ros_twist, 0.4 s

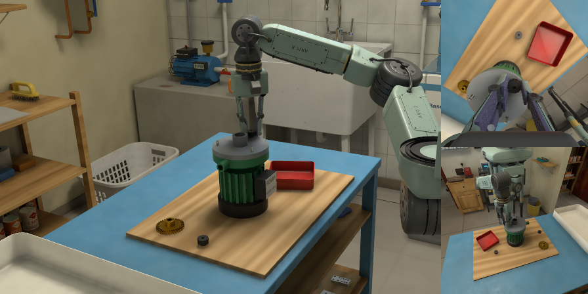R 688 -260 208, 0 0 -100, -83 -56 0, 24. Base. Camera 170 943 676, 42 -83 -37, -90 -43 -6

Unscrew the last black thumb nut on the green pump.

twist: {linear: {x: -0.002, y: -0.002, z: 0.001}, angular: {x: 0.00, y: 0.00, z: 1.15}}
gripper: {position: 0.035}
cmd_vel: {linear: {x: 0.000, y: 0.000}, angular: {z: 0.000}}
